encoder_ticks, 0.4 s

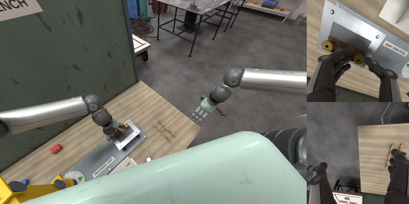R joints 101 83 -126 125 -64 -22 8, 376 -422 215, 15 -8 -99, -48 87 -14, 126, tips 0 -86 138, 23 85 140, 0 85 140, -23 84 140. L joints 72 34 -103 109 -72 -21 122, 414 139 141, 0 -1 -100, -76 65 -1, 35, tips 0 27 145, 23 -25 147, 0 -25 147, -23 -25 146. Torso joints 933. Base. Camera 123 -22 835, 54 -16 -83, -28 -96 0
3200,2998,611,3476,1318,1794,2143,126,0,-86,138,23,85,140,0,85,140,-23,84,140,2873,2440,876,3285,1229,1809,3439,35,0,27,145,23,-25,147,0,-25,147,-23,-25,146,933,0,0,2048

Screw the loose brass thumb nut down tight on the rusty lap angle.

3200,2998,612,3476,1317,1795,2143,126,0,-87,138,23,85,140,0,85,140,-23,85,140,2866,2439,885,3286,1218,1804,3862,20,0,19,145,23,-20,147,0,-18,147,-23,-16,146,932,0,0,2048
